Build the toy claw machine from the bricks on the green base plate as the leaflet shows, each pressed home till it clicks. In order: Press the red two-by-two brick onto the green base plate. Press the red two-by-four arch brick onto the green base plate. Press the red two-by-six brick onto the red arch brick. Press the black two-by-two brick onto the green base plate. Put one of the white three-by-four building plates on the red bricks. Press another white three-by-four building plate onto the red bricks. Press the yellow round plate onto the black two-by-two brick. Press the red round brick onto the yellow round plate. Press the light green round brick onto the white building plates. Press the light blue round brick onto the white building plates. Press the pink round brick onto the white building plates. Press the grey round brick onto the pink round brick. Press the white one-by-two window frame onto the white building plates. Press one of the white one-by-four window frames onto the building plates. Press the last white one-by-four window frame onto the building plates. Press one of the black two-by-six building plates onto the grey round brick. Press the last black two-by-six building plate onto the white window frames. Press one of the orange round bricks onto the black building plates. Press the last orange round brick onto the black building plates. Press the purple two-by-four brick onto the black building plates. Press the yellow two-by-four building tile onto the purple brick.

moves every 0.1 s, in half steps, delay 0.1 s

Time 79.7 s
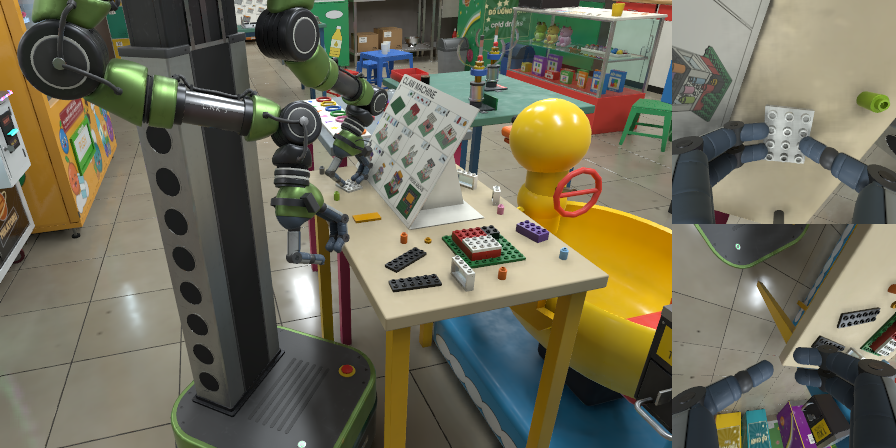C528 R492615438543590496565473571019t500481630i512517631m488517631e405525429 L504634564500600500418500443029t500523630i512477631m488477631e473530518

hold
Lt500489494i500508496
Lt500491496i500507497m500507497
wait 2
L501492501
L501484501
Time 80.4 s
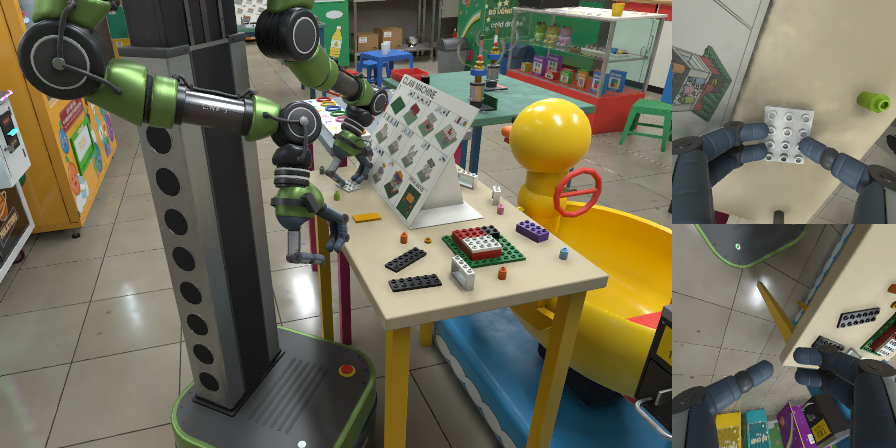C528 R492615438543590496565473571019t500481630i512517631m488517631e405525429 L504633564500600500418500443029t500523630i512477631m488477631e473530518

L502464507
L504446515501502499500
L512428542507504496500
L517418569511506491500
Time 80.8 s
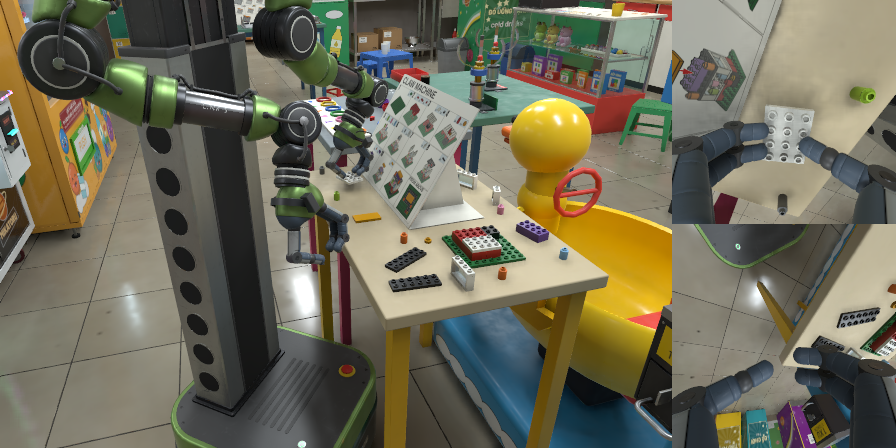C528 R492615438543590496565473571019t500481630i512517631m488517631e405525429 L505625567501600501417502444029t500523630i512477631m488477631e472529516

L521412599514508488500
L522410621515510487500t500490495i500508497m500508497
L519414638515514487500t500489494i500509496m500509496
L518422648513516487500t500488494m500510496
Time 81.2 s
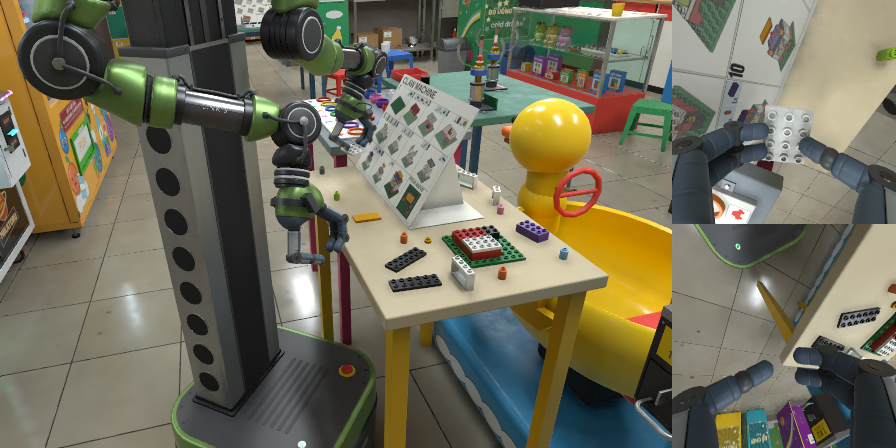C528 R492615437543590496565472571019t500481630i512517631m488517631e405525429 L509611584509599509415512449029t500523630i512477631m488477631e476530516

L525438652505522486500
L539454655498528484500t500489495m500509497
L563470650488534480500t500491496i500507497m500507497
L588482639483538478500
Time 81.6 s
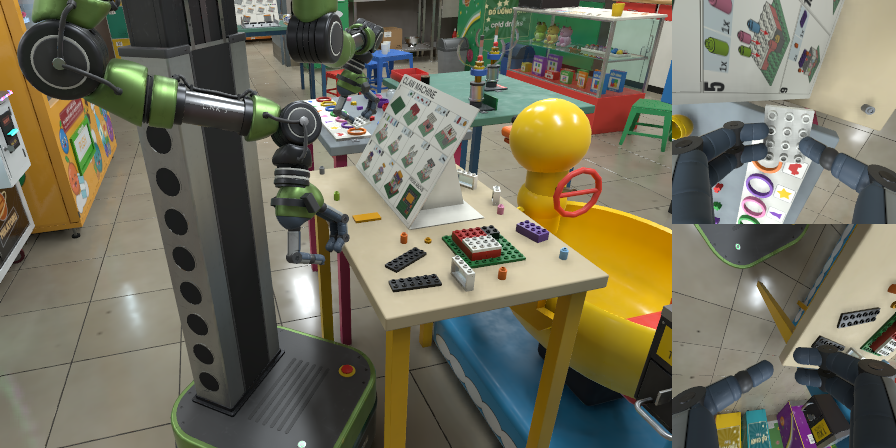C528 R492615437543590496565472571019t500481630i512517631m488517631e405525429 L516600614521598507409522464029t500523630i512477631m488477631e490535536

L616488616476542476500
L637490591471546478500t500490495i500508496m500508496
L654488557470548482500t500489494i500509496m500509496
L660490522472548489500t500488494m500510496
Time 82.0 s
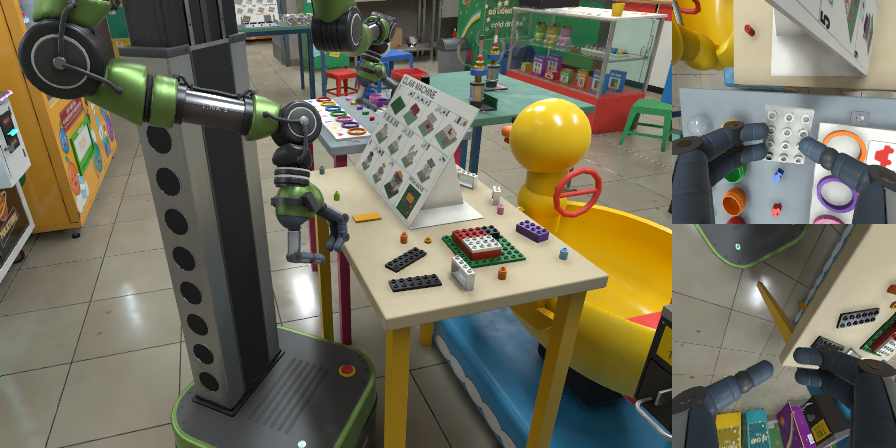C528 R492614438543590496565473571019t500481630i512517631m488517631e405525429 L539598631532593483406530485029t500523630i512477631m488477631e503531565

L659496476476548502500
L652506441483550512500
L634516405493550521500
L616526381503548528500
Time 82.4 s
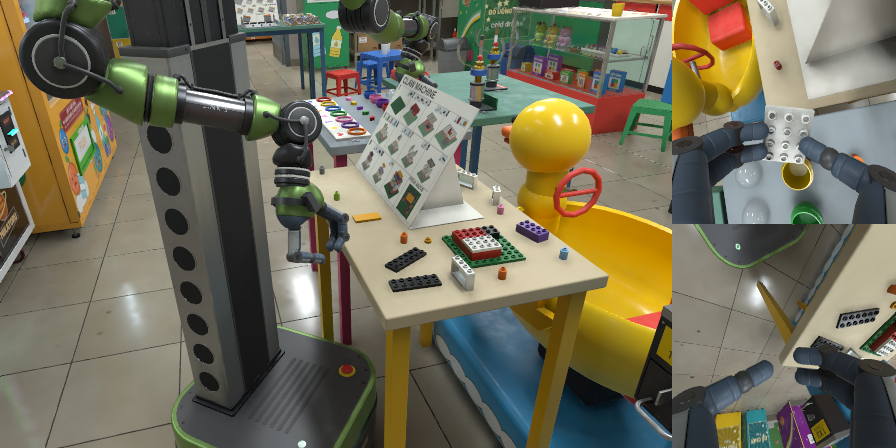C528 R493614438543590496565473571019t500481630i512517631m488517631e405525429 L566599623519591464404525511029t500523630i512477631m488477631e520523576

L597534363513544530500t500489495i500508496m500509496
L581538353519544529500t500491496i500507497m500507497
L567538345524542524500
L554536341527540521500
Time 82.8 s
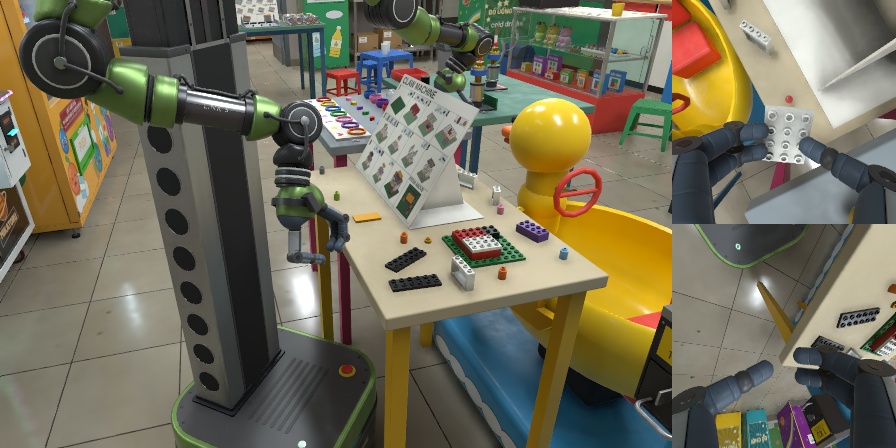C528 R493615438542590496565473571019t500481630i512517631m488517631e405525429 L582606598492596472408504539029t500523630i512477631m488477631e533522566

L543534335530536515500
L536530334530534509500
L527526331527532504500
L517524330523532500500
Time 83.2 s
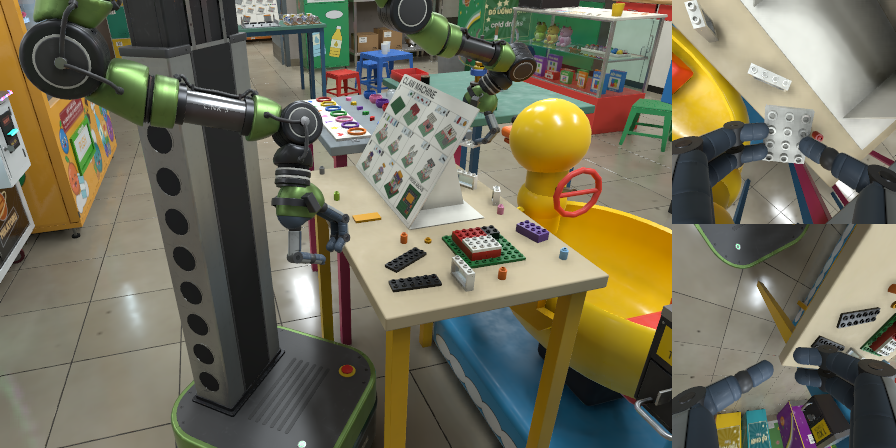C528 R493615438542590496565473571019t500481630i512517631m488517631e405525429 L589611573481598490417490555029t500523630i512477631m488477631e537522553

L505522329518532495500t500490495m500508496
L496518329515532493500t500489494i500509496m500509496
L486516330510532490500t500488494m500510496
L476514332505532489500
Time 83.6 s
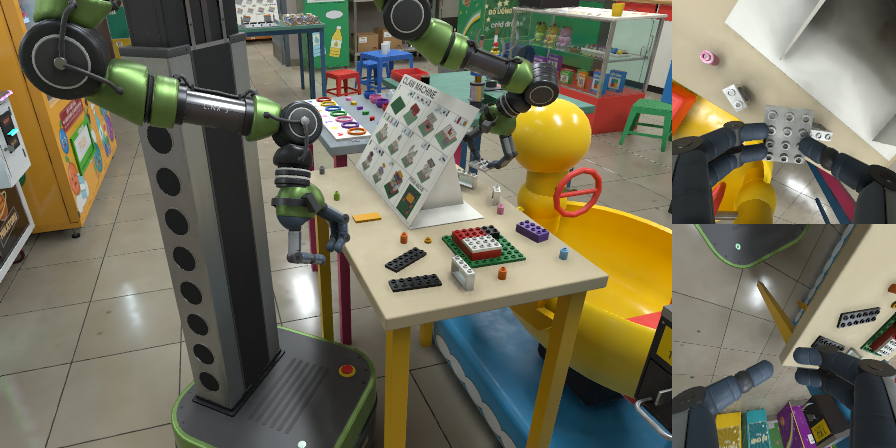C528 R493615438542590496565473571019t500481630i512517631m488517631e405525429 L590616539484598508431483571029t500523630i512477631m488477631e535524534

L464512334500534489500
L455510337496538487500
L445506341491540489500
L436506345487542490500
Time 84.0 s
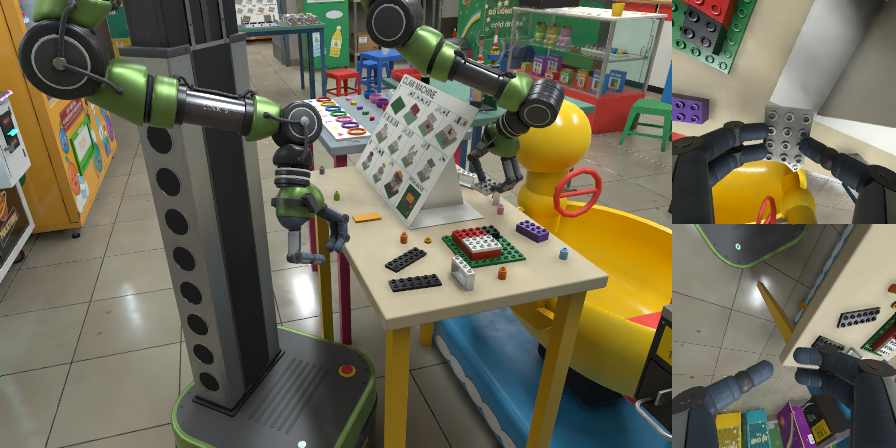C528 R493615437542590496565473571019t500481630i512517631m488517631e405525429 L583618510493599510448488585029t500523630i512477631m488477631e526526524

L429506355486542492500
L427508368484540493500
L435512395484534496500
L449518423487528499500
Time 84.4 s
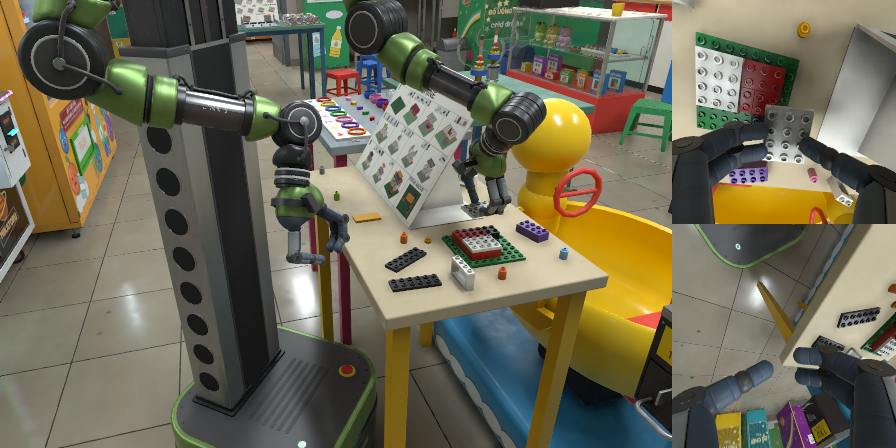C528 R493615437543590496565473571019t500481630i512517631m488517631e405525429 L572619488499600505468495594029t500523630i512477631m488477631e519528520

L470520457
L484518482494508500500t500491496i500507497m500507497
hold
L499504501
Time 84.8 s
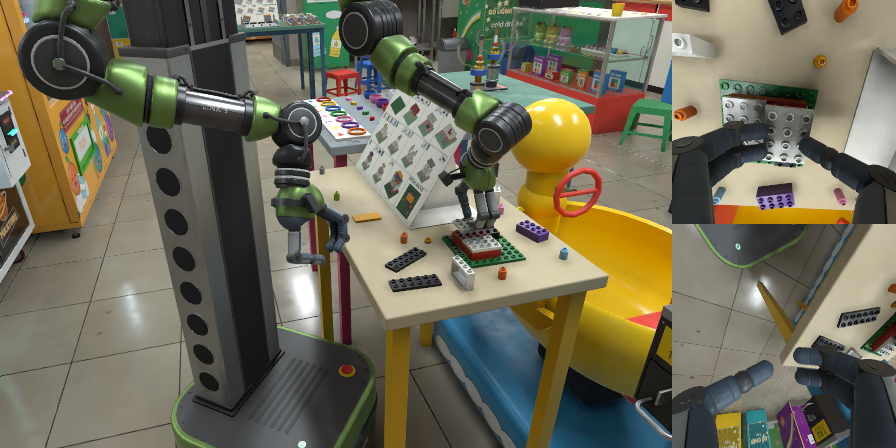C528 R493615437542590496565473571019t500481630i512517631m488517631e405525429 L567622480500600500477500597029t500523630i512477631m488477631e516528517

hold
hold
hold
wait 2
L500510500
